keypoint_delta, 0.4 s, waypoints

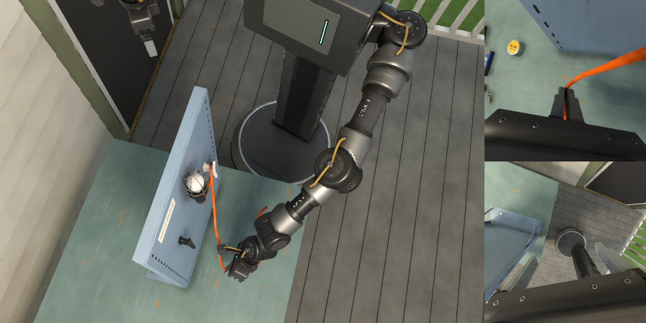R -239 878 692, 1 100 5, -27 -5 96, 110. L -36 1334 149, -43 88 -20, 28 34 90, 6. Camera 2233, 0 93 36, 100 0 0

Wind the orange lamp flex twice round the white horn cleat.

R500500500500499499500500499 L491515516499498497503503507
